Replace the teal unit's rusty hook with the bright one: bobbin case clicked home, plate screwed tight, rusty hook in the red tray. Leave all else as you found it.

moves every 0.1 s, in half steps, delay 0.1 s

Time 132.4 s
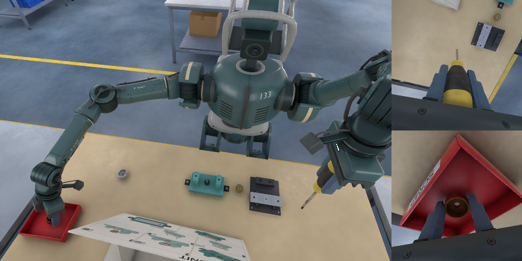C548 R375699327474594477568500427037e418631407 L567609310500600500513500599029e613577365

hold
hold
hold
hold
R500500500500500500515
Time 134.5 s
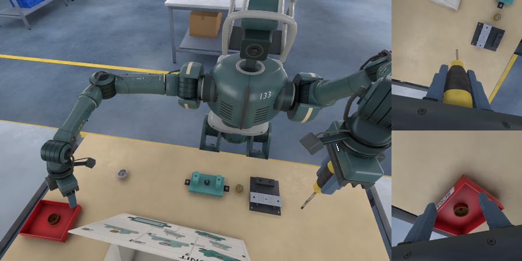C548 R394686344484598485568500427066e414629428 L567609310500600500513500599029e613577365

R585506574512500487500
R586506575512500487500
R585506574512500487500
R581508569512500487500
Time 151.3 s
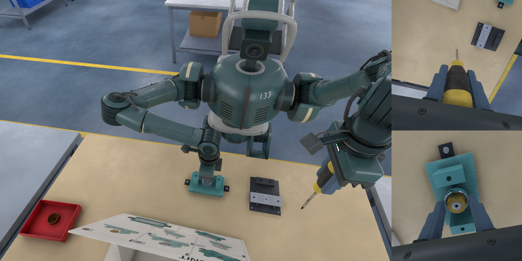C548 R510689360500600500519500598038e439618379 L567609310500600500513500599029e613577365

hold
R500496500
R500490500
R500488500
R500490500
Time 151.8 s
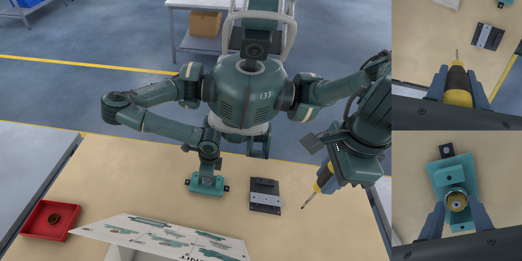C548 R510688360500600500519500598038e439617380 L567609310500600500513500599029e613577365

R500494500
hold
hold
R500500500500500500471
hold
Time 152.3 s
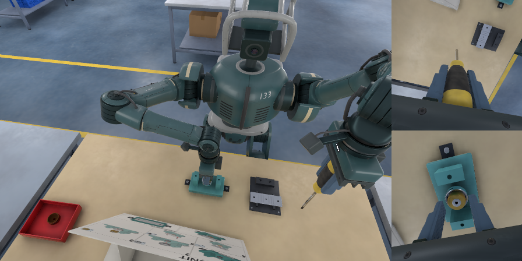C548 R510687360500600500519500598038e439617380 L567609310500600500513500599029e613577365

hold
hold
hold
hold
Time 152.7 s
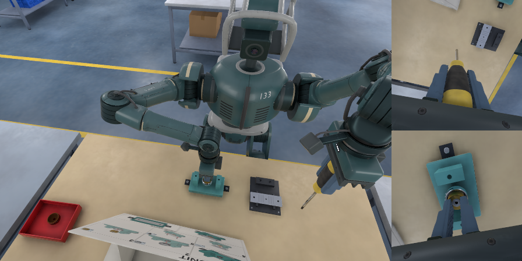C548 R510687360500600500519500598008e439617380 L567609310500600500513500599029e613577365

R500504500
R500510500
R500514500
R500518500
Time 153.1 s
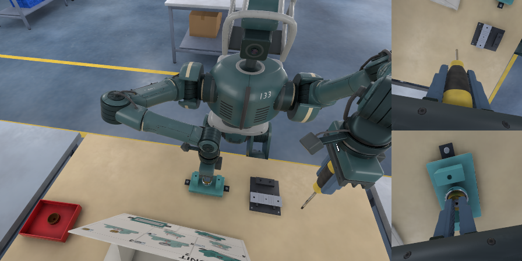C548 R510688360500600500519500598008e439617380 L567609310500600500513500599029e613577365

R500524500
R500530500
R500532500
hold
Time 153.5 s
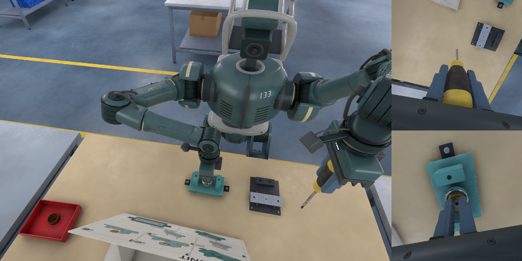C548 R510688360500600499519501598009e439617380 L567609311500600500513500599029e613577365

hold
R500522500
R500514500
R500504500
R500496500500500500531
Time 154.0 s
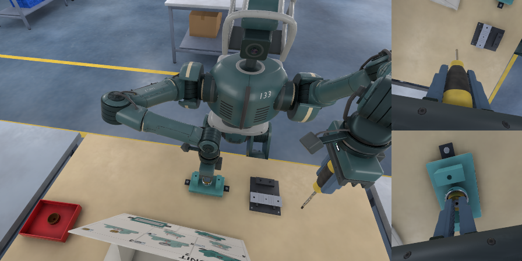C548 R510688360500600500519500598009e439617380 L567609310500600500513500599029e613577365

R500494500
hold
hold
hold
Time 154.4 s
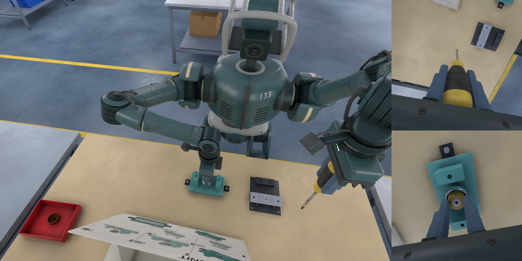C548 R510687360500600500519500598032e439617380 L567609310500600500513500599029e613577365

hold
R500502500
R500506500
R500510500
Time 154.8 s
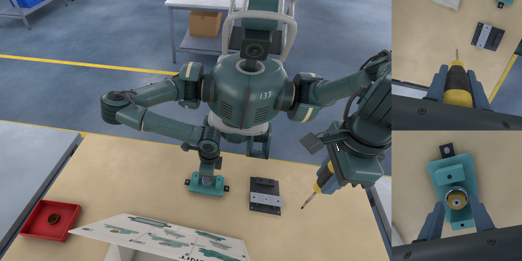C548 R510687360500600500519500598040e439617380 L567609310500600500513500599029e613577365

R500512500
R500512500
hold
hold
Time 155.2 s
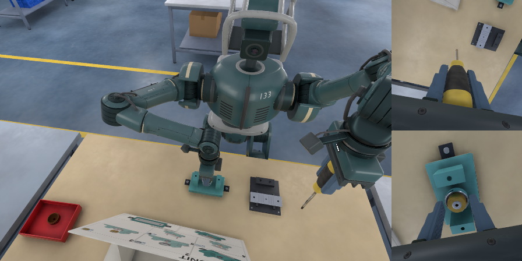C548 R510690360500600500519500598040e439618379 L567609310500600500513500599029e613577365

R500500500
R500500500500500500460
hold
hold
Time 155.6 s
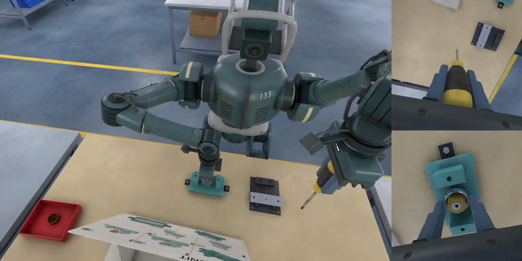C548 R510690360500600500519500598030e439618379 L567609310500600500513500599029e613577365

hold
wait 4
R500498500
R500496500e502490501
hold
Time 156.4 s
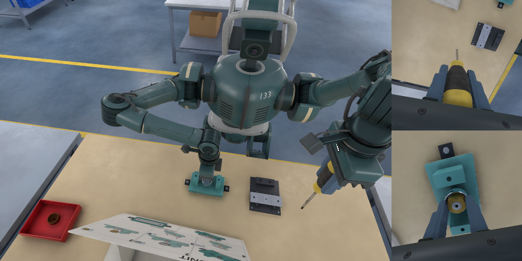C548 R510690360500600500519500598028e439618379 L567609310500600500513500599029e613577365

hold
hold
R500500500
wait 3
R500500500500500500516
hold
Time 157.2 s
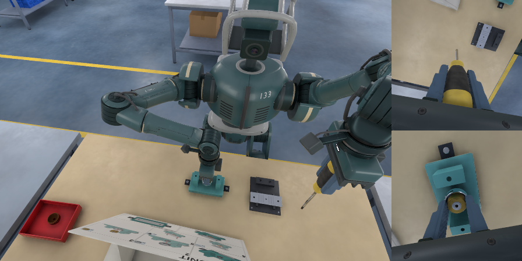C548 R510690360500600500519500598030e439617379 L567609310500600500513500599029e613577365

hold
hold
R500494500
R500476500
